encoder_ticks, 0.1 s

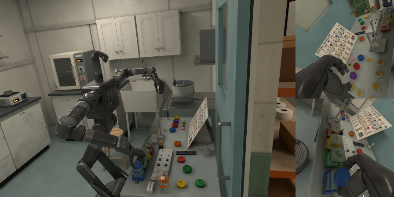R joints 64 86 -93 106 115 -37 -60, 338 -367 95, -1 0 -100, 52 86 -1, 47, tips 13 13 124, 24 74 125, 7 75 125, -10 43 56, -22 42 51. L joints 70 99 -64 112 113 -61 -29, 349 416 303, 0 0 -100, -77 64 0, 27, tips 15 -26 125, 24 -67 125, 6 -68 125, -10 -40 66, -21 -39 60. Torso joints 372. Base. Camera 720 -1376 867, -25 92 -32, 97 23 -10
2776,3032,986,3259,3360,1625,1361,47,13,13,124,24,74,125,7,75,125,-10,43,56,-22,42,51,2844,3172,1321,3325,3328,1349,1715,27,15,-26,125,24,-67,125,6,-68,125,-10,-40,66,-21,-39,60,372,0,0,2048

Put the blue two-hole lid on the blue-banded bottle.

2758,3066,974,3331,3149,1747,1697,32,16,46,116,22,60,122,6,58,119,-10,43,56,-22,41,51,2844,3172,1322,3325,3327,1349,1716,27,15,-26,125,24,-67,125,6,-68,125,-10,-40,66,-21,-39,60,372,0,0,2048
